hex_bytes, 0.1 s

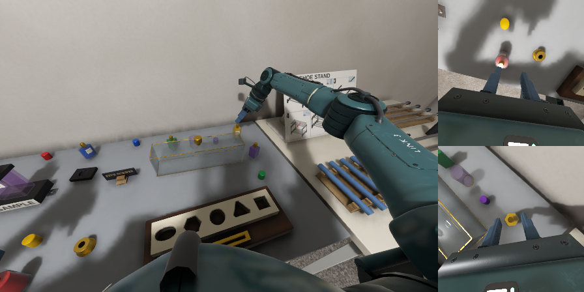R 96 347 601, -45 88 17, 33 -1 94, 42. L -432 324 58, 1 100 0, 94 -1 35, 41. Base. Camera 460, 0 66 75, 100 0 0

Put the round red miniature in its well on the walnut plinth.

8008008008008008009E97F07B78658008097FBA03800800800
